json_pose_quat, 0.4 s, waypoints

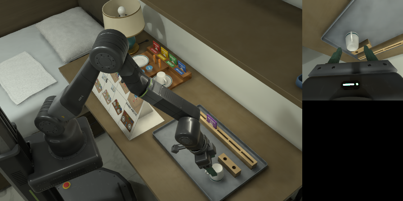R 552 -370 89, 37 -17 -91, 41 91 0, 70. Base. Camera 187 -904 1126, 20 66 -72, 92 -38 -10
{"arm": {"position": [0.552, -0.370, 0.089], "rotation": [0.205, 0.207, 0.956, -0.044], "gripper": 0.070}, "base": [0.000, 0.000, 0.000]}

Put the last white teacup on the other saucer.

{"arm": {"position": [0.568, -0.377, 0.049]}}
